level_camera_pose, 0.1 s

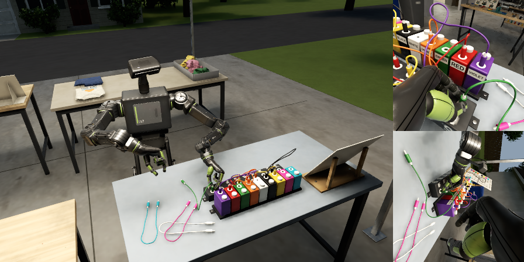R -190 717 933, 40 72 -57, 82 0 58, 13, tips 15 27 124, 15 66 125, 7 43 74, -10 40 66, -21 39 60. L 47 871 996, -25 70 -67, -93 1 36, 0, tips 17 -37 124, 16 -58 126, 6 -45 63, -11 -43 56, -22 -42 51. Base. Camera 935, -2 49 87, 100 4 0
R453679483540572443582500558013t500500500i500500500m500500500r500500500l500500500 L512718499475570433407501536000t500500500i500500500m500500500r500500500l500500500 B500500500

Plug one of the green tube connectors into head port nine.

Ri499501500m500500499 L511720499474571434407500536000t503469485i507532483
